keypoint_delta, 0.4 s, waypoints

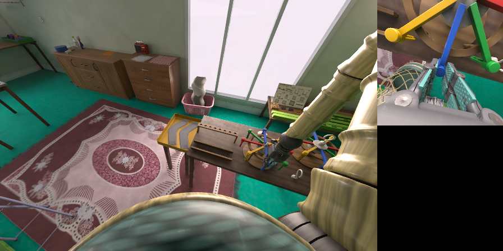R 484 713 370, 0 100 1, 94 0 -35, 20. Base. Head -8 46. Camera 870, 0 72 69, 100 0 0

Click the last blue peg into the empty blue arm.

R499495498520499495483499509 B500500500 E501500
